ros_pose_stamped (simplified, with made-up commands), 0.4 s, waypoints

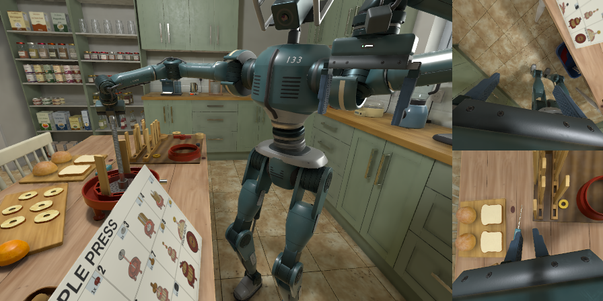R 418 -652 233, -21 -40 -89, -88 47 -1, 22. L 329 307 420, 0 0 -100, 0 -100 0, 110. Base. Camera 775 411 490, -67 -65 -35, -70 72 2
right_pose: {position: {x: 0.4175, y: -0.6522, z: 0.2332}, orientation: {x: 0.499, y: -0.834, z: 0.124, w: 0.198}}
right_gripper: {position: 0.0215}
left_pose: {position: {x: 0.3286, y: 0.3065, z: 0.4197}, orientation: {x: 1.000, y: 0.000, z: 0.000, w: 0.000}}
left_gripper: {position: 0.1100}
base: {forward: 0.0000, left: 0.0000, turn_left: 0.000}

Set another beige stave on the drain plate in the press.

right_pose: {position: {x: 0.3500, y: -0.7095, z: 0.1908}, orientation: {x: 0.404, y: -0.884, z: 0.099, w: 0.213}}
left_pose: {position: {x: 0.3286, y: 0.3066, z: 0.4197}, orientation: {x: 1.000, y: 0.000, z: 0.000, w: 0.000}}
base: {forward: -0.0001, left: -0.0001, turn_left: 0.000}
